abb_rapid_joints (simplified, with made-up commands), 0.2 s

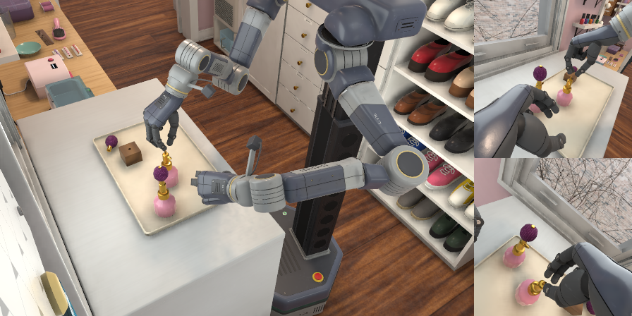R joints -34 45 -10 83 -4 -91 22, 505 131 152, -1 6 -100, 94 35 2, 5, tips 15 36 124, 24 57 125, 6 55 125, -10 40 66, -22 39 60. L joints 91 66 -90 91 118 -67 -14, 413 278 137, -24 -67 -70, -94 34 0, 35, tips 15 -22 124, 23 -72 126, 6 -72 125, -10 -40 66, -21 -39 59. Torso joints 766. Base. Camera 623 983 936, -25 -67 -70, -95 32 3
T_ROB_R: MoveAbsJ [-33.7,44.7,-9.6,83.2,-4.1,-90.7,22.2], v10, fine, tool0;
T_ROB_R: g_MoveTo 5.3;
T_ROB_R: Set_thumb [15.4,36.0,124.3];
T_ROB_R: Set_index [23.9,57.4,125.2];
T_ROB_R: Set_middle [6.5,55.3,125.3];
T_ROB_R: Set_ring [-10.0,40.3,66.0];
T_ROB_R: Set_little [-21.6,39.0,59.6];
T_ROB_L: MoveAbsJ [90.6,66.1,-90.4,91.3,118.5,-67.4,-14.4], v10, fine, tool0;
T_ROB_L: g_MoveTo 34.6;
T_ROB_L: Set_thumb [15.0,-22.2,124.5];
T_ROB_L: Set_index [23.5,-71.9,125.5];
T_ROB_L: Set_middle [6.4,-71.6,125.4];
T_ROB_L: Set_ring [-9.8,-39.8,65.7];
T_ROB_L: Set_little [-21.4,-38.7,59.4];
Set_torso [766.1];
Set_base [0.0,0.0,0.0];

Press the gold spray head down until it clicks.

T_ROB_R: MoveAbsJ [-34.1,45.4,-10.7,81.3,-5.7,-91.3,22.0], v40, fine, tool0;
T_ROB_R: g_MoveTo 0.4;
T_ROB_R: Set_thumb [15.4,40.0,124.3];
T_ROB_R: Set_index [23.8,53.4,125.2];
T_ROB_R: Set_middle [6.5,50.9,125.3];
T_ROB_R: Set_ring [-10.0,40.3,65.1];
T_ROB_R: Set_little [-21.1,39.3,58.9];
T_ROB_L: g_MoveTo 34.7;
T_ROB_L: Set_thumb [15.2,-22.0,124.5];
T_ROB_L: Set_index [23.4,-72.0,125.5];
T_ROB_L: Set_middle [6.3,-71.7,125.4];
T_ROB_L: Set_ring [-9.8,-39.9,65.2];
T_ROB_L: Set_little [-21.2,-38.7,59.4];
